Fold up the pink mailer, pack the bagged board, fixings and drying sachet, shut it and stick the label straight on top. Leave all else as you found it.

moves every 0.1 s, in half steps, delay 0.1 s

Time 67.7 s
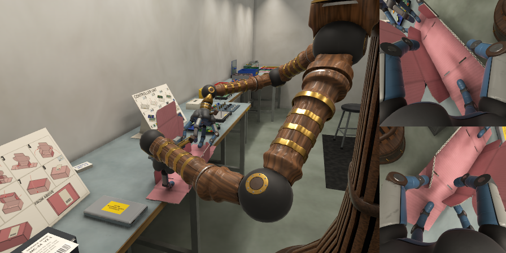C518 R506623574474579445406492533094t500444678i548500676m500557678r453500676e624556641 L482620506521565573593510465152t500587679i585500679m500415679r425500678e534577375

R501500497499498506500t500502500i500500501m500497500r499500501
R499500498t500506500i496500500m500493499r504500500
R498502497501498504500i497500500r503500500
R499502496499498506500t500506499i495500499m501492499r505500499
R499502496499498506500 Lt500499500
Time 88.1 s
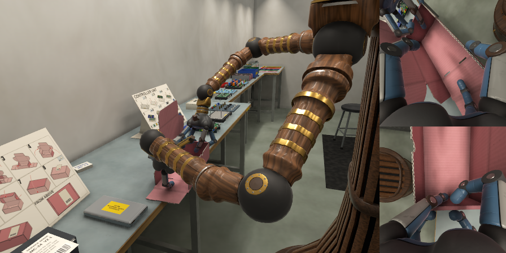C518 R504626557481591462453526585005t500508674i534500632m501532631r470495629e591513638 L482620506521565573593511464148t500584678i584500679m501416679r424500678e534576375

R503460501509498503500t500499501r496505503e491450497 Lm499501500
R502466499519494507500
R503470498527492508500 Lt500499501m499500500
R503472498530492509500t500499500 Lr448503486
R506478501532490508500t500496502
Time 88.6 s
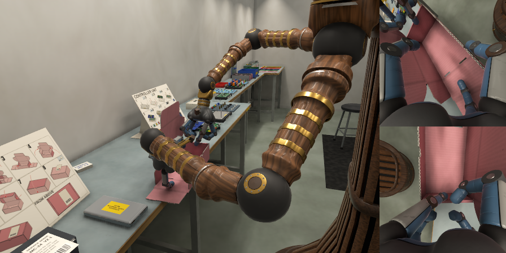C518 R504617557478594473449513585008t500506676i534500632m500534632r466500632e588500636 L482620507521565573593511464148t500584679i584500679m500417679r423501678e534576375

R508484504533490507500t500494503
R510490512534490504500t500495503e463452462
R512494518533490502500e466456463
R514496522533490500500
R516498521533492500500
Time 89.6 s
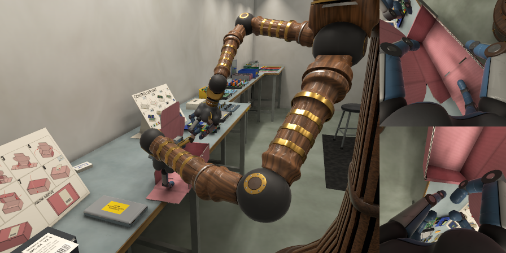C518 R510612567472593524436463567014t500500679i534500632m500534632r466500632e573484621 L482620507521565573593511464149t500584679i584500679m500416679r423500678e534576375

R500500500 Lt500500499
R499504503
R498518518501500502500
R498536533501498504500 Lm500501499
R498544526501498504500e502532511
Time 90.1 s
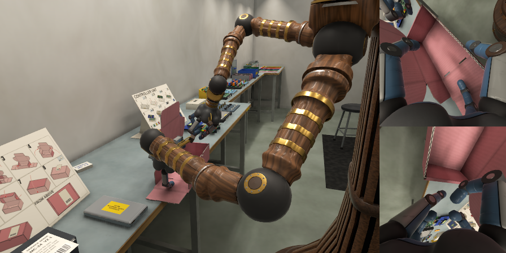C518 R509615570472593525436462567014t500500679i534500632m500534632r466500632e574488623 L482620507521565573593510464149t500584678i584500679m500416679r423500677e534576375

R498542511e493532500
R497536499501500502500e491532497
R498532494e488530493
R498524494 Lm500500501
R501520497
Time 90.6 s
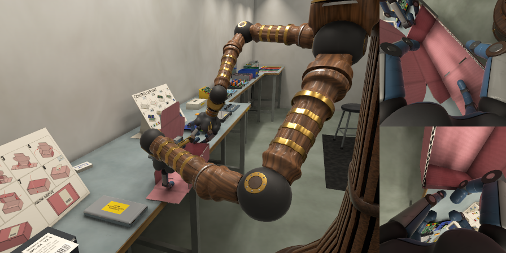C518 R508625572469592525436461566014t500500679i534501629m500534632r466500632e572494622 L482620507521565573593510464148t500584678i584500679m500417678r423500677e534576375

R503524501 Lm500500501
R502526503i501497505
R502524503i501497507
Ri502496509
Ri502496510
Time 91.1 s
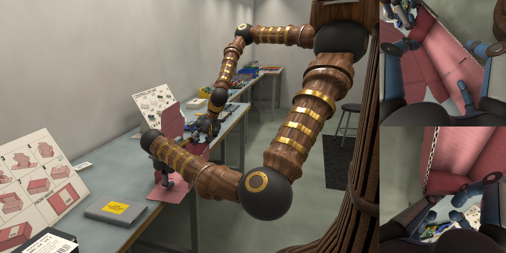C518 R508627571467592523437461567014t500500679i533504625m500534632r466500632e573497624 L482620506521565573593511464149t500584678i584500679m500416679r423500677e534576376

Ri502495511
Ri503495512
Ri503494512
R502518506i503494512 Lr447503487
R503500508i504493512
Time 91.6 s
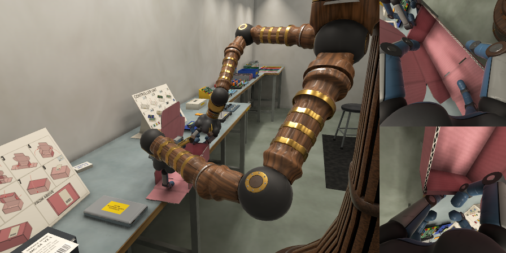C518 R508626571467592522437461567014t500500679i533503627m500534632r466500632e573497624 L482620507521565573593511464149t500584678i584500679m500416679r423500677e534576376

R504478509i504492512e491472487
R507452507505500489500i503493508e497448488 Lr447503487
R511428498501498487500i501498501e506432491 Lt500499501
R507426486496488486500i499503496e514432496
R500440471492478484500i499505495e519462507
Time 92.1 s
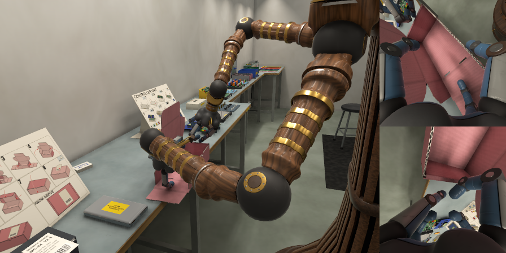C518 R510615572473594522433465566014t500500679i536495639m500534632r466500632e576483624 L482620507521565573593510464149t500585679i584500679m500416679r423500677e534576375

R492458462491472487500i499504494e518498517 Lm501500499
R488474460490470488500e508510512 Lt500499500
R487480458488468489500e497506499
R486480457489468491500e495500496
R487482456489468491500e494502494
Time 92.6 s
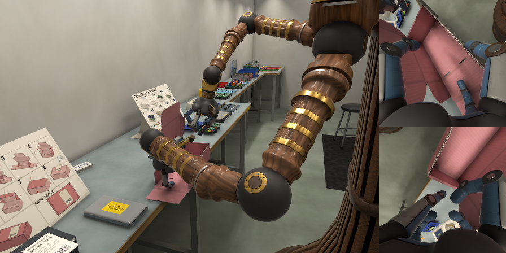C518 R508605561480598507414479546014t500500679i535500632m500534632r466500632e578482625 L482620507521565573593510464148t500584679i584500679m500416678r423500677e534576375

R485484459490470492500 Lt500498500m500501501
R492490477494482494500
hold
hold
Rm499501501
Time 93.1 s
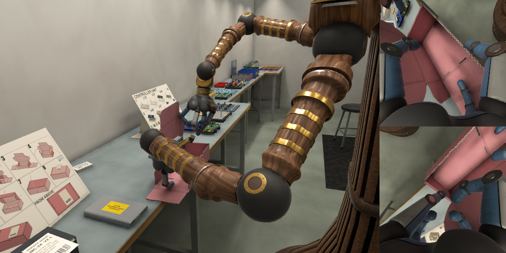C518 R506602554485599498406486532014t500500679i535500632m500534632r466500632e577483624 L482620507521565573593510464148t500584679i584500679m500417679r423500677e534576375

Lm499500500
hold
Rt500502499i498500505m500498501r502500504
Rt500510495i493501524m500494522r505501523
Rt500519488i492503544m500492545r508502545
Rt500523485i500505548m500503551r497503550 Lt500499499
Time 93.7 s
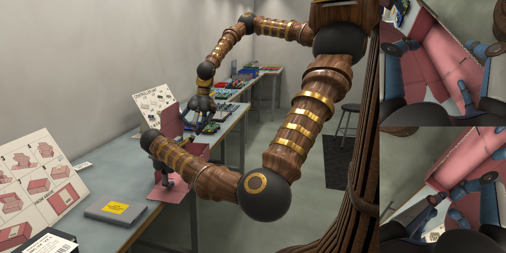C518 R506602554485599498406486532001t500509674i531501657m499530655r469501656e577483624 L482620507521565573593510464147t500584679i584500679m499417679r423500677e534576375

Rt500515489i501504533m500501534r497503533 Lm501500500
Ri499503513r501502513
Rt500507494i495501502
Ri497500500m500497500
Rt500502499m500498500 Lt500498501
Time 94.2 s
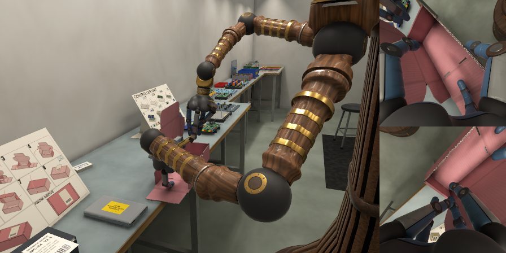C518 R506602554485599498406486532000t500526662i532505689m499534690r467504690e577483624 L482620507521565573593511464148t500584678i584500679m500417679r423500677e534576375

R497502495502492499500t500503497
R491502489502478496500t500504497 Lm500499500
R487504487504468495500
R486504486504466495500e478510481 Lt500499500
R487502484504466495500e476508478
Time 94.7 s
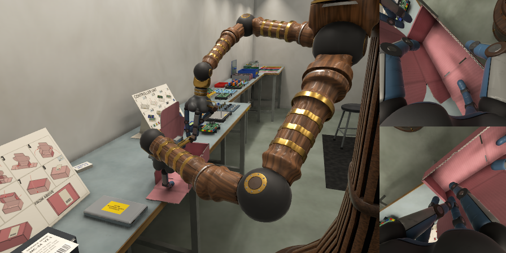C518 R503603551488599497401489511000t500527661i532505690m499536691r468504690e573485621 L482620507521565573593510464148t500584679i584500679m500416679r423500677e534576375

R487502487504466495500t500502498e481508482
R486504486504466495500t500503497
R486504486504466495500m500497499
R486506486506466494500t500503497
R487508484506466494500t500502498 Lm500501499
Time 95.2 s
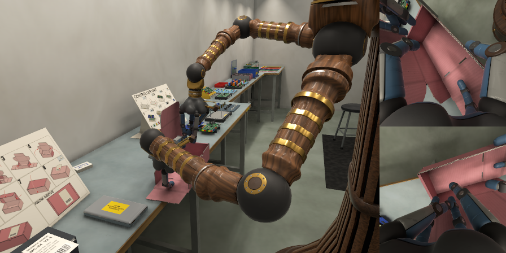C518 R500604547495600499403494478000t500527661i532505690m499536690r468504690e568488616 L482620507521565573593510464148t500584679i584500679m500416679r423500677e534576375

R487516487504468495500e478514478
R487530487502470496500t500501499 Lm500501500
R492548491502478496500t500501499
R498562497502490499500
R500568500t500501499e489540491
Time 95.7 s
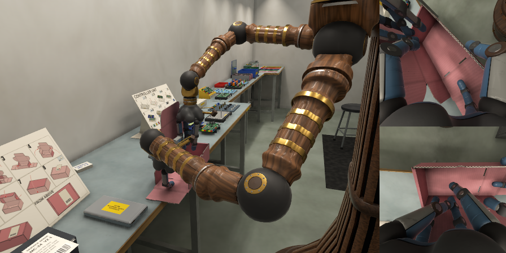C518 R497615545499600500410499456000t500526662i532505690m499535690r468504690e562497611 L482620507521565573593510464148t500584679i584500679m500416679r423500677e534576375

R502570499e486542486
R500564500e489546491
R501552502t500504496m500497500e493538493 Lr448502486e513518508
R502542499e493526493
R502534499t500504496
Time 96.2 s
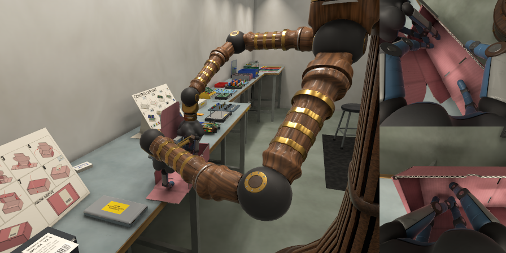C518 R497631544498600500410499456000t500527661i531504689m499536691r468504690e560506609 L482620506521565573593510464148t500584679i584500679m500417679r423500677e534576375

R499524503t500505496i501501500
R502524503t500504496m500499499r498500500 Lm500500501
Rt500503497i502503500r497500500 Lt500500501r448503487
Rm500497498 Lt500501500
Rt500500499r499500500 Lr448504487
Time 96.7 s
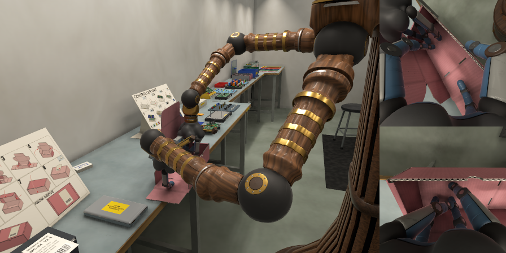C518 R497631544498600499410498456000t500528660i531503689m499535690r468503689e560507609 L482620506521565573593510464148t500584679i584500679m500416679r423499677e534577375

Rt500503497i502504500 L500518500506498494500t500502500i502500501m500498500r445504486
Rt500504496m500503501 L500508500507498488500t500502500m500497500
Rt500505495i501505500m500504501 L500500500509498485500t500503500i503500500m500496499r445504485
Rt500504496i501505501 L501496502509496485500t500503500i503500500m500495500r447504484
Rt500501500 L499498496507496486500t500504499i503500499m500495499r449505483
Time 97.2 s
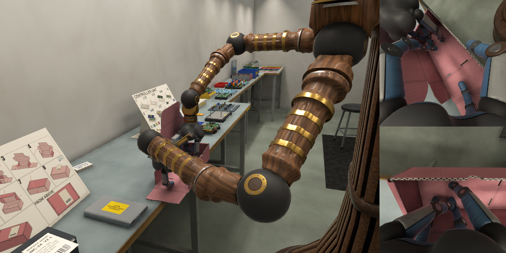C518 R497631544498600499410498456000t500530658i532503689m499537690r468503689e560507609 L482617507524560576594505466155t500587679i587500679m500412679r412498678e534578376

Rt500501500i501506500m500500501 L497502485504498488500t500503500i504500500m500495500
Ri503506500m500498500 L494508473502498492500t500503500r456506484
Rm500497500 L490514463t500503500i503500500m500499500
Rt500500499i502507500m500494499 L489520464492498498500r459505485e500486486
Rm500494499 L491522472479498504500t500501500r460504486e478464485
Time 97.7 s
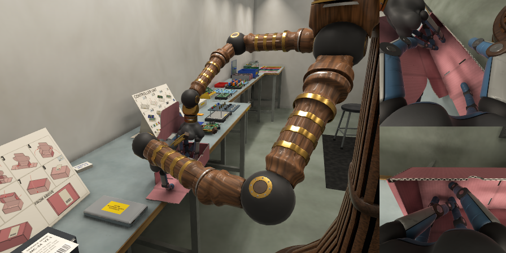C518 R497631545498600499410498456000t500529659i531504689m499537690r468504689e560507609 L480616501526560576594501467164t500592679i591500679m500408679r407502677e535576374

Rm500493499r499500501 L494524480469500508500t500499500m500501500r461503487
Rt500501500i503508500m500491498 L496524483466500510500t500499500r461501487
Rt500502498m500490498 L493522483466498510500r462500488
Rt500503497m500489497r499500500 L493520483466498510500r463499488
Rt500501499i503509500r501501499 L497518488476500507500r467498489
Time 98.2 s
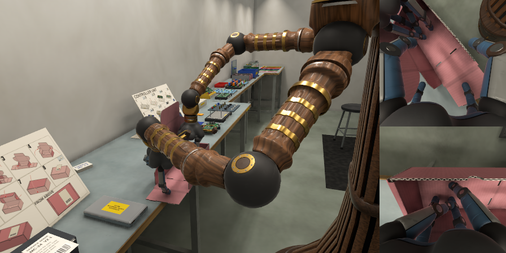C518 R497631544498600499410498456000t500528660i532503689m499536691r469503690e560507609 L478620497518582554595501467163t500591679i591500679m500409679r399504677e524562372

Rt500499500i502509500m500488497 L497514492489500502500r473498490
Ri502509500m500495499r497500501 L499512496r481498493
Rt500499500i501509500m500499499r497500501 Lr486497495
Rt500499500m500500499 Lr491497497
R501524502i503510500r494500501 Lt500498500i497500500m500503500r509498503
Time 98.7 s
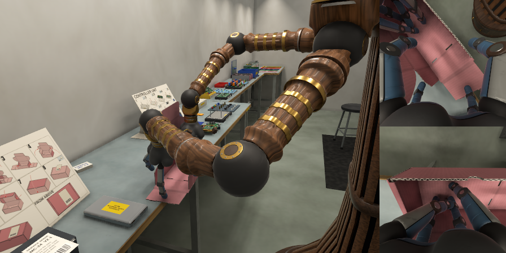C518 R497631544499600499410499455000t500527660i530504689m499534689r469504690e560507609 L478621495516586548595501468163t500591679i591500679m500409679r390502674e521559373

Rt500500499i504510501r496500501 Lr520498504
Rm500497499 L501510502508502497500i495500500m500505500r522498504
Rt500501499i505511501r495500500 L502508503511502498500i496500500r519499503
Rt500501500i500511499 Lt500494500i495500500m500505500
Rt500502499i498511498m500499500r494500500 L502502499506500501500t500498500i499500500m500501500r503500501
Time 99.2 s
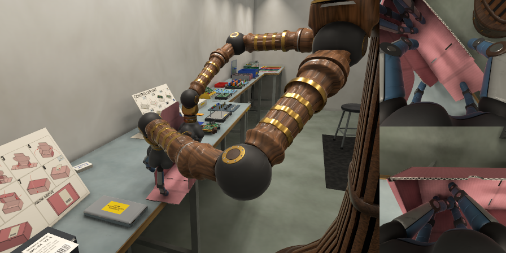C518 R497631545499600500411499455000t500527659i530504690m499533688r469504689e560507609 L478622495517584551594501467155t500588679i586500679m500414679r413500678e523561372

Rt500501500i500511499m500499500 Lt500500501i493500501m500507501r508500501e507502496
Ri504512500r498500500 L503502501504500499500t500497501i487500500m500513500r513500501
Ri507512500m500497499r498500500 L501502502t500495500i486500500m500514500r514500500
L500502500503500501500t500492500i487500500m500513500r513500500
Ri505512500 L499500498503500501500t500496500i495500500m500506500r506500500
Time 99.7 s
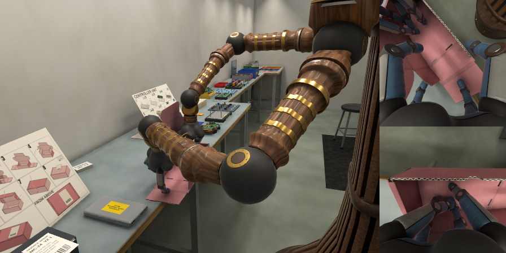C518 R497631544499600499411499455000t500528660i531504689m499533689r467504689e560507609 L478622495517583554594503467136t500582679i572500679m500427679r428500679e525563371

Ri507512500m500498500r500499500 L502500499503500501500t500496500i496500500m500506500r505500500
L502502499
L503502501503500501500t500488499i488500498m500514498r511500498
Ri506513500m500496499 L501502502504500502500t500488499m500515498r511500498
Ri506513501m500495499r500499501 Lt500489499i489500498m499515498r511500498
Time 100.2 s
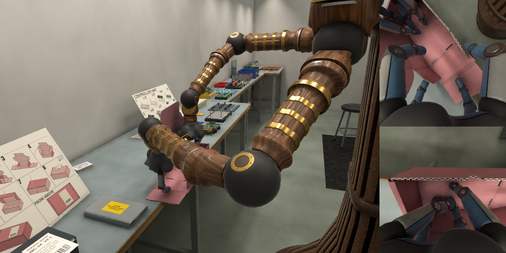C518 R497631545499600499411499455000t500528660i532504689m499534689r467504688e560507609 L478623495516581556594504467118t500573679i561500678m500435678r438500678e527564371

Ri507513501r501499501 L500500500504500502500t500489499i490500499m499514498r510500499
Ri506513501 L500502500i494500500m500509499r506500500
Rm500499500 L503502501503500501500t500493500
Rr497499501 L501500502501500502500t500494500i498500501m500505500r502500501
Ri508514500r497499501 L501500502502500503500t500498500i499500500m500502500r501500500
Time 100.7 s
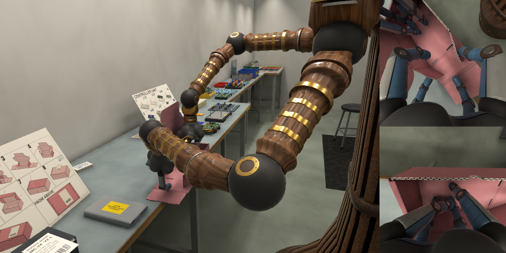C518 R497631545499600499411499455000t500527660i531505690m499534689r469504689e560507609 L478623495515580558594506467099t500563678i552500677m500445678r447500677e529566370

Rm500499499 L501502502504500502500t500502500i501500500m500499500r499500500
Lt500496500i508500501m500495501r493500501
L502502503504500502500t500495501m500494502
Rm500499500 Lt500498500i498500500m500503500r502500500
Rr496499501 L502502503504502502500t500498500i489500499m501512498r510500499
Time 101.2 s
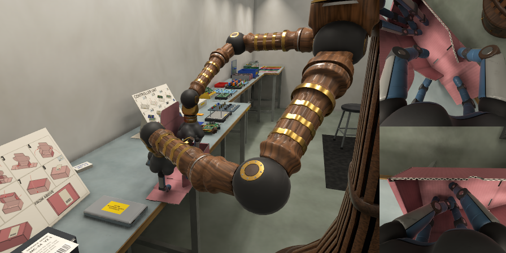C518 R497631545499600500411499455000t500528660i531505689m499534689r469504690e560507609 L478623495514578561594509467102t500561679i558500678m499439679r442500678e531567369

Rt500501500r496498501 L502502503505502504500t500496499i484500498m501519496r515500498
L503502505503502505500t500494499m501515497r511500498
Rt500501499i508515500m500498500 L503500505503502505500t500491498i490500498m501511498r510500498
Rt500501499 L503500505505504504500t500490499i493500499m501507499r507500499
Rt500501499r495498501 L502502503t500491499i494500499m501506499r506500499
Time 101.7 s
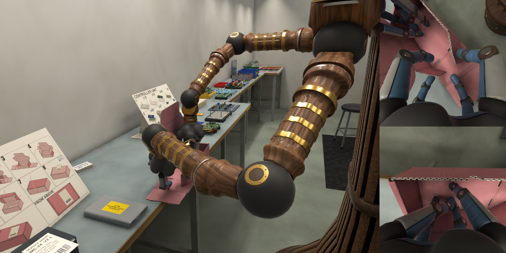C518 R497631545499600500411499455000t500528660i531505689m499535690r469504690e560507609 L478624496513576563593514465081t500555678i540500676m499455677r459500676e533570369

L502502503502502503500t500492499i495500499m501507499r505500499
Ri508515500m500497500 L503502505503502505500t500493499i495500499m501508499r505500500
L503502505505502504500i495500500m501508499r505500500
L503500505505502504500t500498500i500500501m501503500r500500501
Rt500501499m500496499 L502500506503504505500t500498500i500500501m501502500r500500501
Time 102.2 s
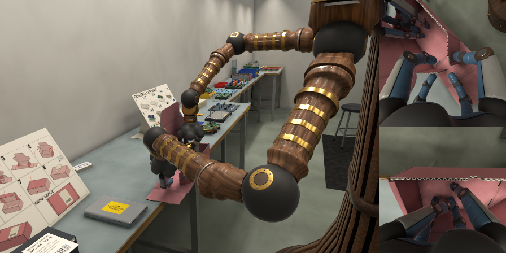C518 R497631545499600500411499455000t500528660i532508689m499534690r469504690e560507609 L479624497511575566592518464067t500548677i534500675m500461676r466500675e535571369

Rt500500499r494498501 L503502508503504505500i500500501r500500501e500502500
L504502509505502504500t500498500
Rt500503497i506508500r494499501 L504502509505502504500t500498500i499500500m501502500
Rt500505495i505502501m500496499 L504500509504502507500i498500500m501502500r502500500
Rt500502498i504500501m500495499r494500501 L504500507503502505500t500498501
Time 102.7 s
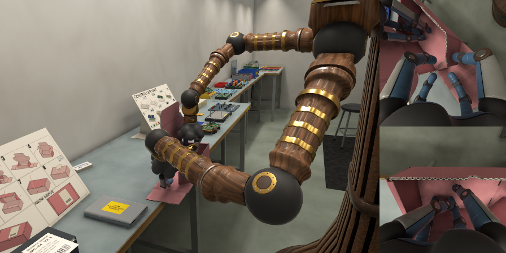C518 R497631544498600500410498456000t500527660i534516689m499534690r468502689e560507609 L479624498510572568590523463062t500545677i534500676m499463676r466500676e537573369

Rt500501499i504497502r494501501 L503500505m501502501r502500500
Ri504495502 Lt500498500i498500500m501503500r502500500
Ri504494502r496502501 Lt500498500i497500500m501504500r503500500
Ri507492502m500499499r497502501
Rt500501498i507491502m500500499r495503502 Lt500497500
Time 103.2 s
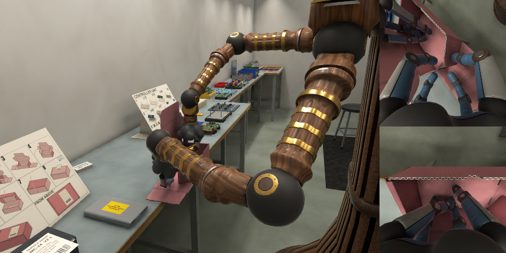C518 R496631544498600499410498456000t500527660i533516689m499534690r468501689e560507609 L479624499509572569589525462058t500543678i531500676m499466677r469500676e537573369

Ri504496501r496504501 Li498500500m501503500r502500500
Ri497494499m500504500r494504501 L503502508503500501500
Rt500501500i504493501m500505501r493505501 L508504519508502502500m501503499
Rt500502499i496491499m500506501 L512506528512504504500
Rt500499502i508490501m500494499r493505502 L511506531514506503500t500497499i501500499r499500499
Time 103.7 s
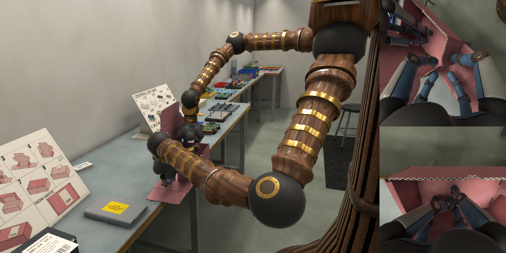C518 R496631544497600501410498456000t500528659i529514689m499536689r469502689e560506608 L480625502509568573588528462051t500540677i528500676m499470676r471500676e540577370

Rt500502499i509489501m501493499r493506502 L512506533514508503500t500496499i500500499m501502499r500500499
Rt500501499i513488501m500492499 L512504533512510504500t500498500i498500499m501502500r503500499
Ri513488501m500491498r495507500 L512504533509512503500t500498500i493501498m501504499r505500499
Rt500500499i514488501r499506500 L510502529508512504500
Rt500498502i511488501m500498500r501506499 L510502529509512506500i503501500m501497501r496500501e489508519
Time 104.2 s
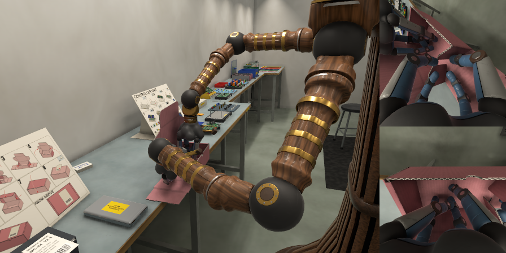C518 R496631544497600500410497457000t500528660i529507687m499533689r470502690e560506609 L483626509514561578584534458044t500536677i526500675m499473675r474500675e540581375

Rt500497503i511489501m500499500r490506501 L512504528507514507500t500501501i508500502m501493502r493500502
Rt500497503i510491501r489505501 L508502519502506499500t500503502i509500503m501491503r491500503
Rt500499500i508493502r489504501 L503498505497492485500i506500502r494500502
Rr489503501 L499498496493482476500t500503501i504500501m500494502r495500501
Rt500501499r491503501 L499498491492480474500i503500501
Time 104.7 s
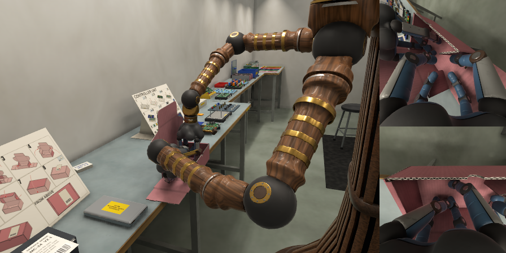C518 R496631544497600500410497457000t500525662i534498687m498533689r468505689e560506609 L484626513518559579586529458051t500538678i534500677m501467677r466500678e538582378

Rt500502499i506497503m501498500r493503501 L500498493492480474500
Rr493502502 L499498496491480472500
Ri505499503m502497500r494502502 L503498501491480472500t500501500i498500499m499499500r502500499
Rt500501500i504500502r495502501 L504498507493482471500t500499500i497500499m499501500r503500499e488492503
Ri505501502m502497500r494501502 L508500512495482470500i496500499r504500499
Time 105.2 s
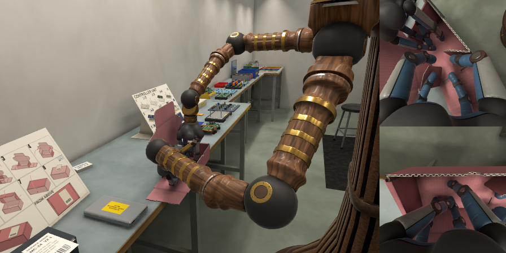C518 R496631544498600499410498456000t500526662i532497689m498534690r467505689e560507609 L484625512519559578597503474051t500537677i535500677m500467677r465500677e537581377

Ri504502502 L509500513492482469500t500499500i496500499m500503500r504500499
Rt500503497i505503502m502497499 L511498517492482469500t500502500i499500499m501500500r502500500
Rt500502498i507504502m502498499r493500502 L510500515493480471500t500504501i501500500m501498501r499500501
Rt500503497i505505501m502497499 L507500510494484480500i503500501m500496501r497500501
Rt500502498i502506500m501495499r492499502 L503500505496492491500t500504501i505500501m500494501r495500501
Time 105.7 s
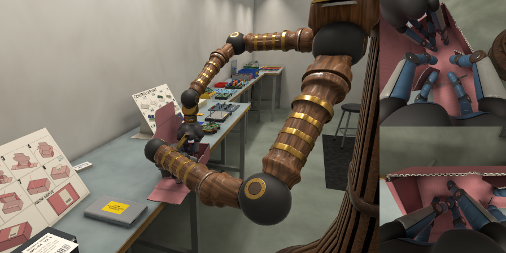C518 R497631544498600499410498456000t500526662i531498690m499535690r469506690e560507609 L485625514523559578597476490049t500537677i533500677m500468677r467500677e536581379

Rt500501499i503507500m500497499r490498502 Lt500504502i507500502m500491502r493500502
Rt500500499i506508501r489498502 Li507500502m500491502r493500502
Rt500500499i510509501r489497502 Lt500503501i505500501m500492502r495500501
Rt500503496i510510501m500498499 Lt500502500m501493501
Rt500506494i510511501m500499499r489496502 Lt500505500i504500500m501491501r496500500
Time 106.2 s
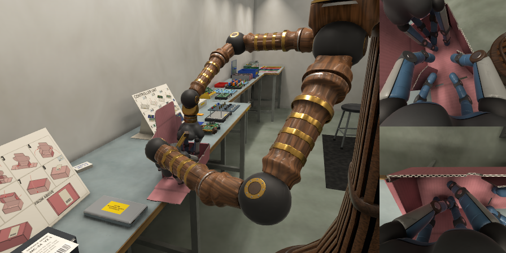C518 R497631544498600500410498456000t500525662i531498689m499533689r468506690e560507609 L485625514522559578596475491059t500540679i540500679m499461678r460500679e535580379

Rt500504497i509512501 Lt500506500m501491501
Ri506512501r488495502 Lm501491502
Ri506513501m500497499r488494501 Lt500504501
Rt500498502i506514501 L497500495500504507500m502494501
Ri506515501r490493501 L491498479499510520500r497500500
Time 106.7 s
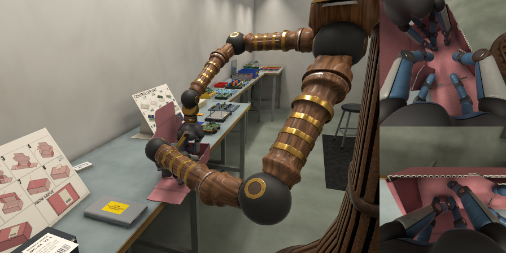C518 R497631544499600500411499455000t500528660i531499689m499534689r467505690e560507609 L485625514522559577597477490071t500546679i544500679m499455679r458501679e535580379

Ri506516501m500498500r489494501 L488498467495514529500t500500501r497499500e498478475
Rt500500499i506517501r492494500 L487498463494514530500t500499500e498476472
Ri507518501r491494500 L490498463495514529500m501498500r500499500e502480474
Rt500501500i509519501m500496499r491495500 L490494466494514530500m501500500r501500500
Rt500502499i509518500r488495500 L490490466491514530500m500503500
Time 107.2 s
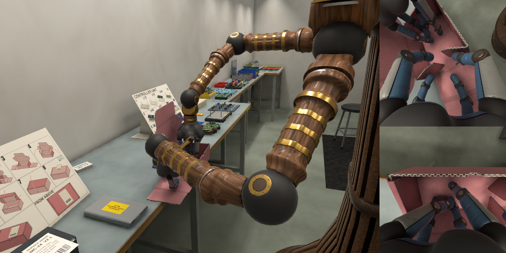C518 R497631545499600500411499455000t500526661i532506690m499533689r466503690e560507609 L481625504514568572598504478074t500545679i544500679m501451679r456500679e536574371

Ri510515500m500498500r490495499 L490488463488512529500t500499500m499504500
Rt500503497m500499500r492495500 L497484459483508525500m499504500
Rt500501499i510510500r493496501 L502480453478502522500
Ri507509500r496498501 L504476452476496521500
Ri509506500r497499502 L504474452474496519500
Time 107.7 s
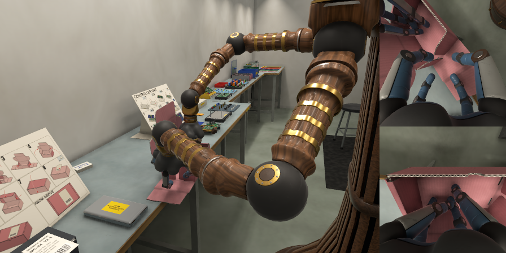C518 R497631544498600499411498455000t500527661i533514690m499533689r462501688e560507609 L480620491499581559593522471069t500544679i544500679m500456679r456500679e536564362

Rt500500499i507505500r498500502 L506476451472496519500e487448473
Ri510504501r499500502 L506476451472496519500e486448476
Ri507502500 L505480463478496514500e489462483
Rt500501499i509501501r499501501 L502490484e493482493
Rt500502499i507500500 L502498499498500501500
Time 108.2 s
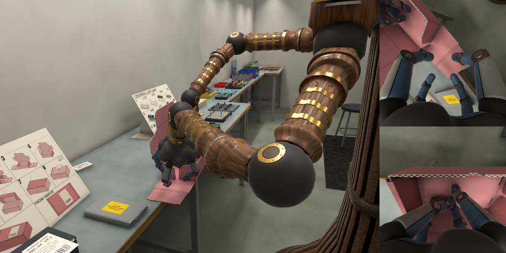C518 R497631545498600500410498456000t500526661i534514690m499533689r464501689e560506609 L480615479485590542590529469069t500544679i544500679m500456679r456500679e535554356

Ri509499500r499502501
Ri506499500r499503501 L501500502
Rt500501500i509498500r501504501
Ri506497499r499504500
Rt500501499i500496498r501505500 L499502503
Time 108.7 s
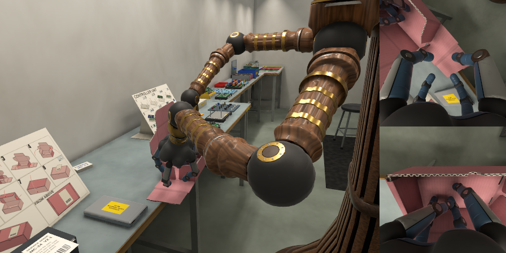C518 R496631545498600500410498456000t500527661i537513689m499534689r466501691e560506609 L480615479485590542590529469069t500544679i544500679m500456679r456500679e535554356

Rt500503497i503495500r503505499
Ri502495501r499506499
Rt500502498i500494502r498507499
Rt500501499i500493502r495505500
Ri500492502r494504500 Lt500499500
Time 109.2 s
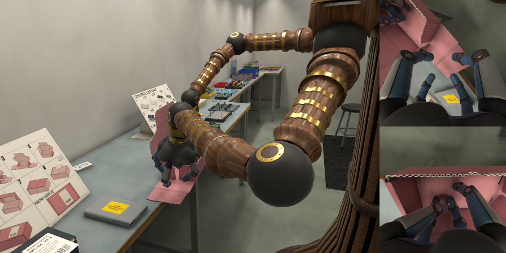C518 R496631544497600499410497456000t500527661i537512688m498533689r471504689e560507609 L480616479485590542590529469069t500544679i544500679m500456679r456500679e535554356

Rt500500499i500491502m501499500r493503500 Lt500494502i498499502m500502502r502500502
Ri500490502r492502500 Lt500467499i495497507m499506505r503499507
Ri500489502 Lt500443490i490496509m499507510r509497510
Rt500503498i499488501m500499500r491502499 Lt500438480i494496509m499510508r506497509
Rt500504497i500487501r492501499 Lt500457480i491497503m499509504r510498503
